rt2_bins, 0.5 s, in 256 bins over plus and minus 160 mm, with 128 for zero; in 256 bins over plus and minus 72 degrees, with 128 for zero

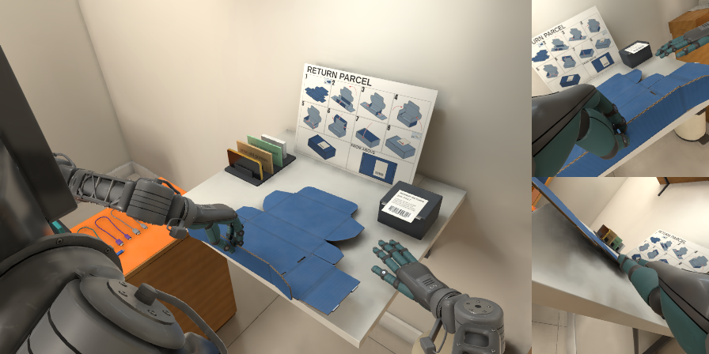R 583 -277 815, 29 37 -88, 39 80 46, 29, tips 56 104 74, 26 143 97, 4 153 102, -17 144 98. L 385 33 918, 9 -19 -98, -98 13 -12, 0, tips 17 -44 122, 23 -56 125, 5 -55 124, -12 -52 122. Base. Camera 30 -448 1525, 58 57 -58, 66 -74 -8

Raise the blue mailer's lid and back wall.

0 142 202 109 128 127 150 177 129 128 128 128 128 128 128 128 128 128 128 128 128 128 128 128 128 128 255 128 128 128 128 128 128 128 128 128 128 128 128 128 128 128
